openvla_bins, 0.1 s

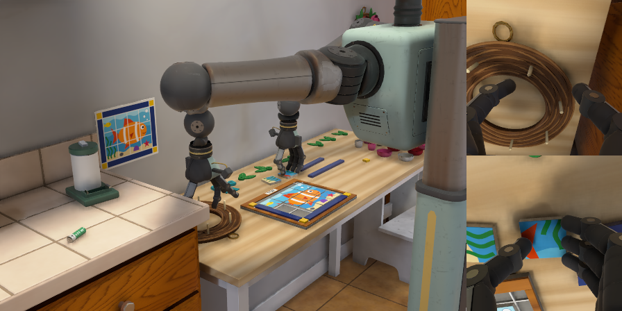R 191 48 1937, 1 95 31, 76 -21 62, 31, tips 0 -23 145, 23 26 146, 0 26 146, -23 26 146. L -77 138 1452, 3 94 33, -67 27 -69, 60, tips 0 39 145, 23 -101 131, 0 -38 147, -23 -102 129. Base. Camera 1410, -3 -95 -32

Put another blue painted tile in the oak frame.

128 125 127 128 128 128 32 128 128 128 128 128 128 128 128 128 128 128 128 128 128 128 128 128 128 121 128 128 128 128 128 128 128 128 128 128 128 128 128 128 128
